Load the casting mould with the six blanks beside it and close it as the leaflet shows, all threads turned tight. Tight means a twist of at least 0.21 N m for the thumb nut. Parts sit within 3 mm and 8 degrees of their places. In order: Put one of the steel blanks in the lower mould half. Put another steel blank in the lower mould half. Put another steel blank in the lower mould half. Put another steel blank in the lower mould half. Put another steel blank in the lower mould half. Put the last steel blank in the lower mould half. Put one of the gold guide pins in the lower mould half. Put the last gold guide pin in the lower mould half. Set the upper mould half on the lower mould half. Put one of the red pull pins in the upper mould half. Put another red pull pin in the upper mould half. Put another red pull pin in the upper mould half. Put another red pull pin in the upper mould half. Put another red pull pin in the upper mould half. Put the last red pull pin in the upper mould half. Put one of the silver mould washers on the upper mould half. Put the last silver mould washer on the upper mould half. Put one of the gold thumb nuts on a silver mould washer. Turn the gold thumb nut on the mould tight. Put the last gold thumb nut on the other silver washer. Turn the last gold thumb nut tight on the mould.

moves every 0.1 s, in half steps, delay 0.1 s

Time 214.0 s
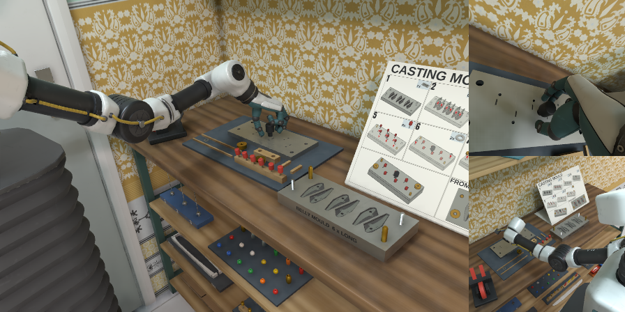C529 R514624504502600501595497532038t515521624i524573626m506573625r490540566l479539560e432577439

hold
hold
Rt500506500i500494500m500495500
hold
Rt500505500i500494500m500495500
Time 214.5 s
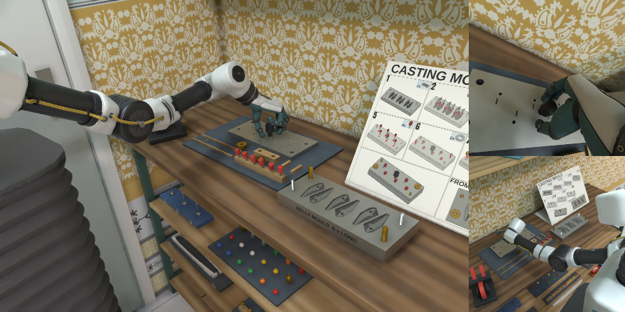C529 R514625504502600501595497532035t515522624i524572626m506572625r490540566l479539560e433577439

Rt500504500i500494500m500495500
Rt500504500i500494500m500495500
Rt500504500i500494500m500495500
Rt500504500i500494500m500495500
Rt500499500i500498500m500495500
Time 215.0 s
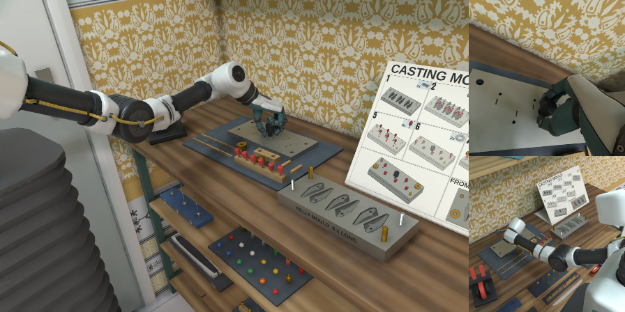C529 R514625504502600501595497532018t515529625i524561626m506563626r490540566l479539560e433577439

Rt500499500i500499499m500494500
Rm500494500
Rt500502499i500497499m500499499
Rt501513497i499492498m500495497r500500499l500501499
Rt502523492i498487496m499491494r500500497l500500497
